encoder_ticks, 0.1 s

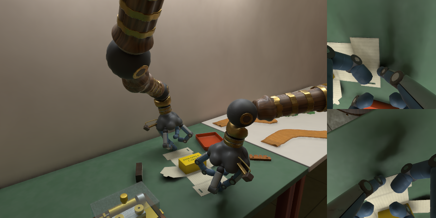R joints 31 34 -113 95 25 -71 35, 423 111 18, 13 15 -98, 65 73 20, 15, tips 0 -1 179, 35 0 132, 0 34 132, -34 0 132. L joints 30 46 -78 48 62 -70 -101, 727 214 18, -9 -19 -98, 44 87 -21, 15, tips 0 0 179, 34 0 132, 0 -35 133, -34 0 132. Torso joints 596. Base. Camera -136 342 496, 95 -9 -31, -11 -99 -5
2395,2435,758,3127,2328,1236,2446,15,0,-1,179,35,0,132,0,34,132,-34,0,132,2389,2574,1159,2589,2752,1250,904,15,0,0,179,34,0,132,0,-35,133,-34,0,132,596,0,0,2048

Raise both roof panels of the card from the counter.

2403,2436,750,3138,2309,1238,2454,15,0,0,179,35,0,132,0,34,133,-34,0,132,2393,2575,1160,2596,2756,1237,906,15,0,1,179,34,0,132,0,-35,133,-34,0,132,595,0,0,2048
